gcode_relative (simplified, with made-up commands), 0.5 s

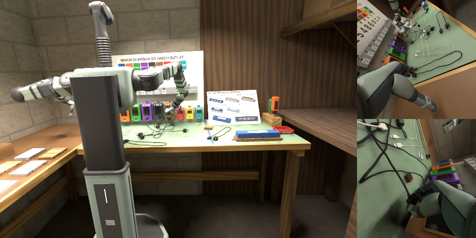R 545 -260 73, 33 0 -95, 0 100 0, 16, tips 14 25 104, 20 54 105, 5 53 105, -8 36 47. L 334 381 173, 0 -1 -100, -43 90 -1, 81, tips 13 10 103, 18 -89 104, 3 -90 105, -11 -90 102. Base. Camera -905 -416 447, 97 6 -25, 4 -100 -5

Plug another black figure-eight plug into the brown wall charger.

T1 G91 G1 X3.2 Y-0.1 Z0.0 A0.0 B-0.5 C0.5 S0.3
T2 G91 G1 X-0.2 Y-0.4 Z0.2
